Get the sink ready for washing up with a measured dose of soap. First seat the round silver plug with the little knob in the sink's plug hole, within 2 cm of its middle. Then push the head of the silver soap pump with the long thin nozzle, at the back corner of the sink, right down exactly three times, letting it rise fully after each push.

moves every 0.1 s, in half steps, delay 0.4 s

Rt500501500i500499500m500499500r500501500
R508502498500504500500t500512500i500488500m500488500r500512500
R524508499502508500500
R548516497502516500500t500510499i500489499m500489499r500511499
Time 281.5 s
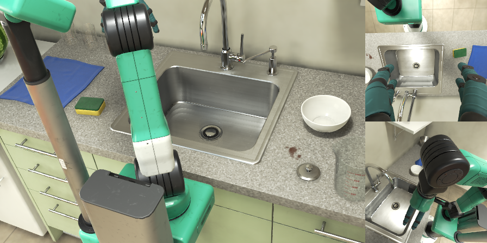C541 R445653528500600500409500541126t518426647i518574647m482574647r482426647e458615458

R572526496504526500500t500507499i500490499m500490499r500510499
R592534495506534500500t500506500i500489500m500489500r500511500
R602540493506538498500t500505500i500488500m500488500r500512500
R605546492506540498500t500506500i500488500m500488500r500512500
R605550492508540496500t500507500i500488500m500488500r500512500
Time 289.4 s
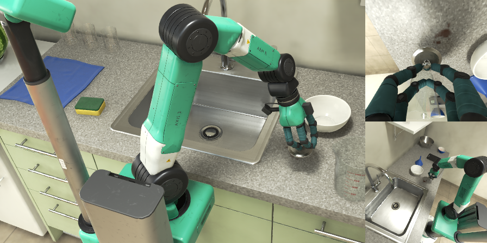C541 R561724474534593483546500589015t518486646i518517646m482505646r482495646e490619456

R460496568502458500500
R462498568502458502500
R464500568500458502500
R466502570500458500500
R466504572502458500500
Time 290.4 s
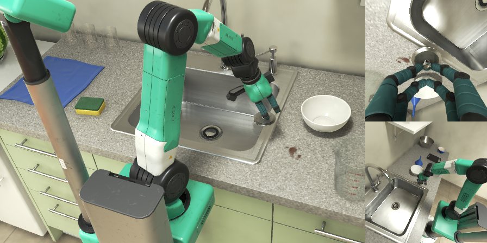C541 R541723510537593509476500597015t518486646i518517646m482505646r482495646e479617460

R480542583500458500500
R480558579500458500500
R474570579502458500500
R464580568502458500500
R455584564502458500500
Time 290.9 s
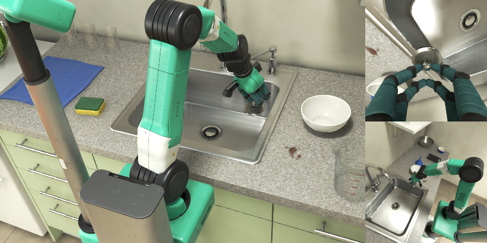C541 R535728529531593521443500582015t518486646i518517646m482505646r482495646e482620468

R443586559500460500500
R435586555500464500500
R425582552500470502500
R421580548502476502500
R417578548502478500500
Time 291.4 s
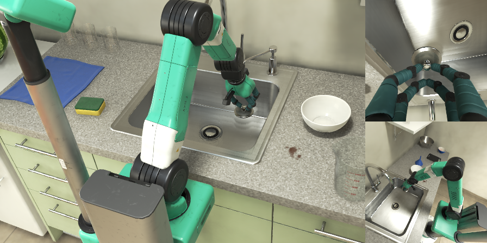C541 R526746548522593531418500557015t518486646i518517646m482505646r482495646e488628485

R417578546500480500500
R419578546500480500500
R428576538500482500500
R449566525502488500500
R471554512
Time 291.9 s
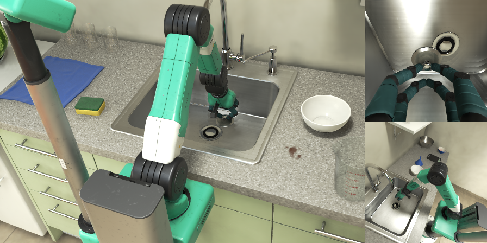C541 R508766560514593535407500536015t518486646i518517646m482505646r482495646e487640503

R490538505
R496526502
R500514500
R500506500
hold
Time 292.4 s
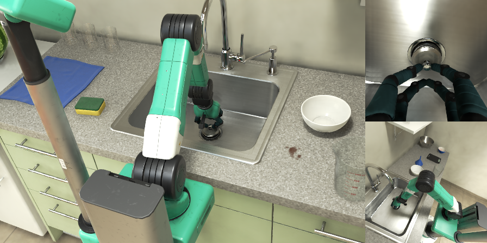C541 R495784567510593536403500526015t518486646i518517646m482505646r482495646e482655518

hold
Rt500505498i500492497m500492496r500508496
R500502500t500501500i500500501m500499500r500501500
R500498500t500498500i500502500m500502500r500498500
R500490500t500496500i500504500m500504500r500496500
R500478500t500489500i500510500m500516500r500484500
R500466500t500486500i500514500m500519500r500481500
R502456498t500491500i500509500
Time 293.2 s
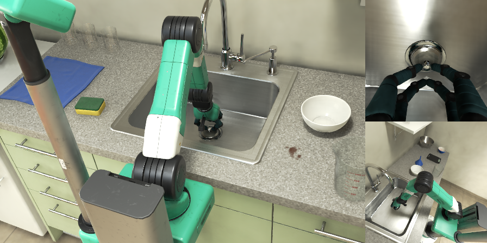C541 R495785567510593537403500526017t518485646i518518646m482506646r482494646e482656519

R502452500t500497500i500501500m500509500r500491500
R500458500
R500470500
R500484500m500501500
hold
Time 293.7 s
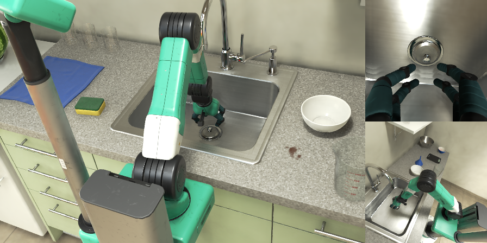C541 R495778567510592537403500526043t518472646i518531646m482525646r482475646e481651515

Rr500499500
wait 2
R506488494t500505500i500495500m500496500r500504500
R515472487500502500500
R529446480502508500500t500505500
R539428474504510498500t500505500i500495500m500496500r500504500
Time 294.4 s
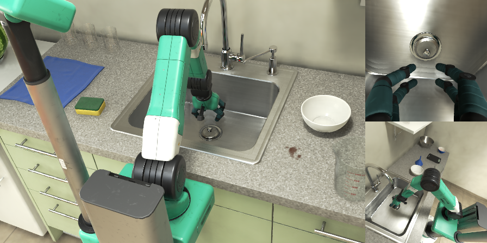C541 R495772567510593537403500526040t518472647i518528646m482527646r482472646e480647512

R549410475506512498500t500505500i500496500m500496500r500504500
R553402475506512498500t500505500i500496500m500496500r500504500
R557396483508514496500t500505500i500495500m500496500r500504500
R557398489508512496500t500505500m500496500r500504500
R558398499508512496500t500505500i500495500m500496500r500504500
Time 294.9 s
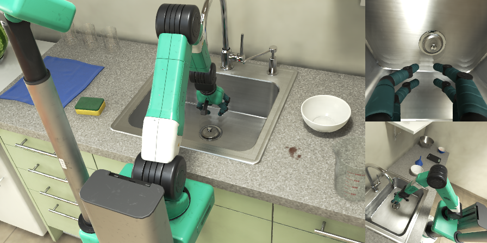C541 R501761563512592538405500531026t518479647i518522646m482522646r482477646e482640504

R562396507508512496500t500505500i500495500m500496500r500504500
R561400517506510496500t500505500i500495500m500496500r500504500
R561402525504510496500t500505500i500495500m500496500r500504500
R564408535504508498500t500505500i500495500m500496500r500504500
R564412543502508498500t500505500i500495500m500496500r500504500
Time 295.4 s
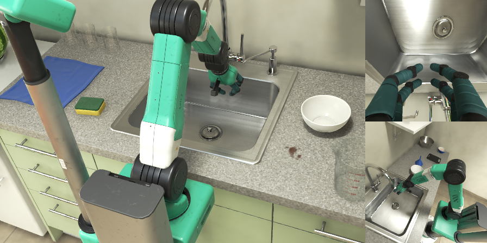C541 R515736560519589542409500541012t518487646i518515646m482517646r482483646e482627487

R567420554502508500500i500495500m500496500r500504500
R569428564i500495500m500496500r500504500
R572440572500506500500m500496501r500504501
R576454578m500496500r500504500
R576476584500504498500m500496500r500505500
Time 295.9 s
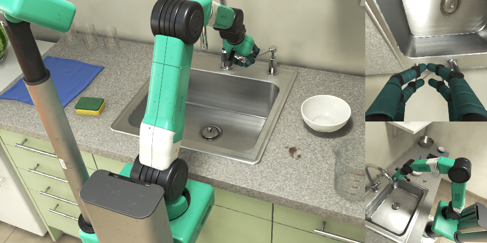C541 R533710570524587544412500548000t518495647i518509647m482511646r482489646e484625482

R576498584502504498500t500505498i500492497m500495498r500505498
R566522572502504498500
R553536553502504498500i500492497
R530534530t500505498m500496498r500504498
R513524515
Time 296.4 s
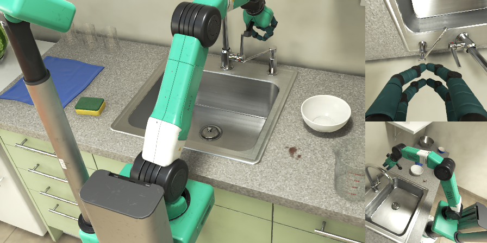C541 R549701586525587542414500551000t518494647i518507648m482507647r482493647e493635494

R504512504m500496498
Ri500493497
R500502500t500504498
hold
hold
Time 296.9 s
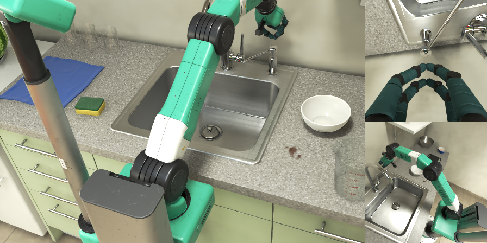C541 R558708596527587542415500553000t518494647i518506648m482506646r482494646e502650505

R500518502i500494497
R502536502t500504498
R502550502
R500552500t500503498r500503498
R500550500
R500546500i500495498
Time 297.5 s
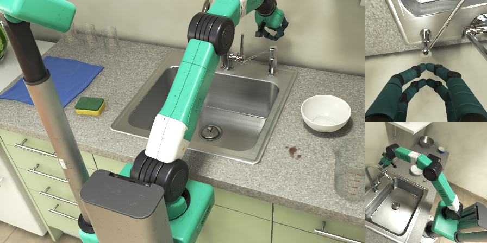C541 R558710596527587542415500553000t518494647i518506647m482506646r482494646e502650505

R500538500t500515492i500480489m500481490r500519490
R500530500498500502500t500525484i500465476m500467477r500533477
Rt501531479i500459468m500461469r500540469
hold
hold
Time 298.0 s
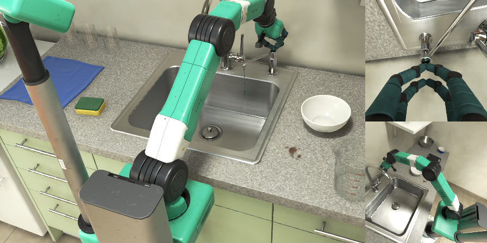C541 R559719596527586544415500553000t518494646i518506646m482506646r482493646e503652506

R502510498i500459469
R502492498
R502476498r500538471
R500470498i500458469
R500478500t500530480
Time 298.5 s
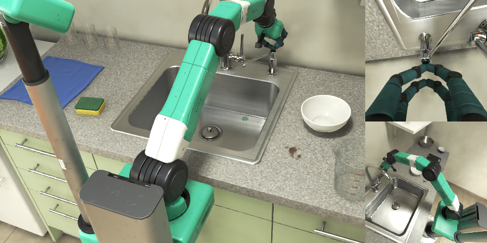C541 R558719596527586543415500553000t518496645i518505645m482504645r482495645e503652506

R500490500i500458468
R500512500
R502532500
R500542500
R500544500
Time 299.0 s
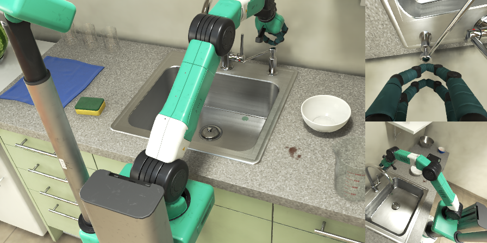C541 R559714596526587542415500553000t518496645i518505646m482504645r482495645e502651506

R500536500
R500526500
R502510500
R502492500
R500476500
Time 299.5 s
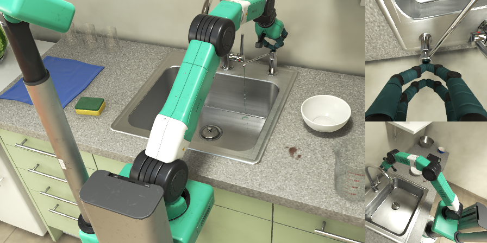C541 R558719596527586543415500553000t518496646i518505645m482504645r482495645e503652506

R500470500
R500480500
R500492500
R500514500
R502530502
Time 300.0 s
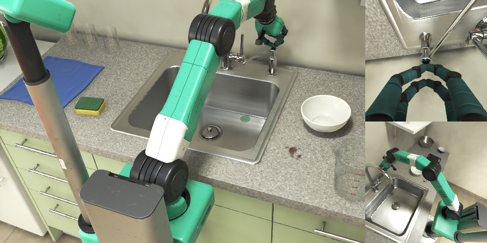C541 R558716596526587542415500553000t518496646i518505646m482504645r482495645e502651506

R500542500
R500544500
R500538500t501528482i500461471m500465474r500535474
Rt501530480i500459468m500462470r500538471
hold
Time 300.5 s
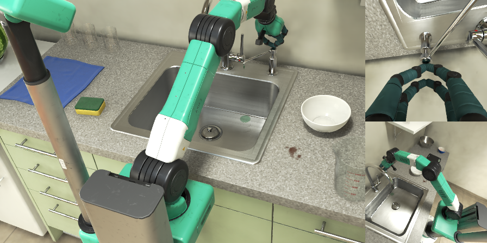C541 R559718596527586543415500553000t518496646i518505646m482504645r482495645e503652506

hold
R500510500t501528481i500460470m500464472r500536472
R500492500t501512492i500479486m500481487r500519487
R500480500t501484500i500512500m500513500r500487500
R500472498t500468501i500532501m500532502r500468502
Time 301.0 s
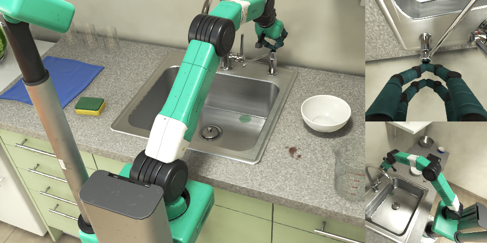C541 R559719596527586543415500553000t518496646i518505645m482504645r482495645e503652506

R496454492t500470502i500533502m500532503r500468503
R489434481t500479501
R474432459t500493500m500510500
R461442438
R452458421
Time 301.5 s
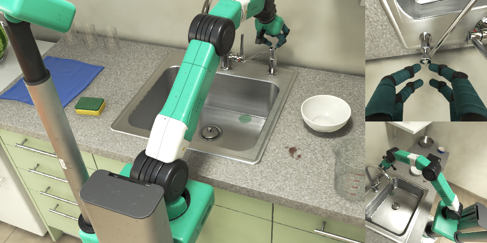C541 R558714596526587542415500553042t518469647i518527647m482528647r482472647e502650505

R447468413
R450478419
R456482428
R467486446
R478490465
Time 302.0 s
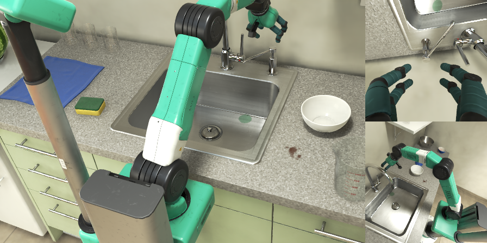C541 R550701583527586543415500553059t518462647i518537646m482537647r482462647e495637495

R489496483
hold
hold
hold
hold
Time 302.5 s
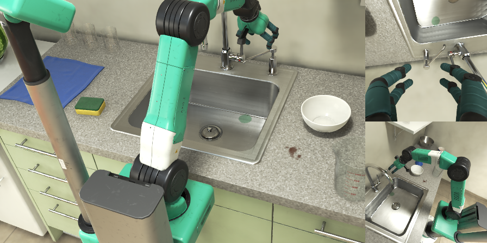C541 R542697569527586543415500553059t518462647i518538646m482537647r482462647e486625480

hold
hold
hold
hold
hold
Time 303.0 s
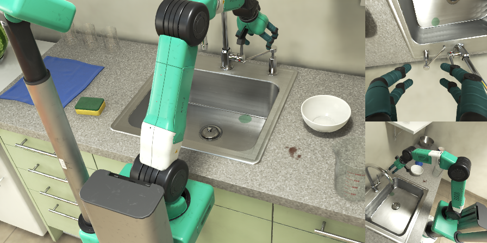C541 R541697569526587543415500553059t518462647i518538646m482537647r482462647e486625480

hold
hold
hold
hold
hold
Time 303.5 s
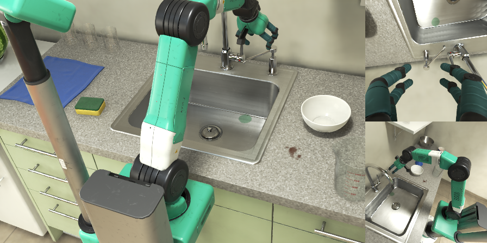C541 R541697569526587542415500553059t518462647i518538646m482537647r482462647e486625480

hold
hold
hold
hold
hold
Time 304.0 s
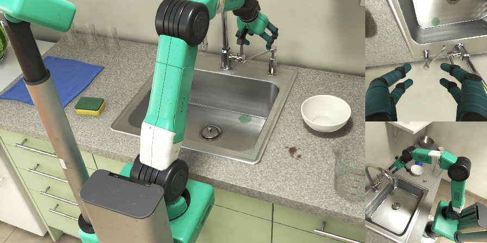C541 R541697569526587542415500553059t518462647i518538646m482537647r482462647e486625480

done
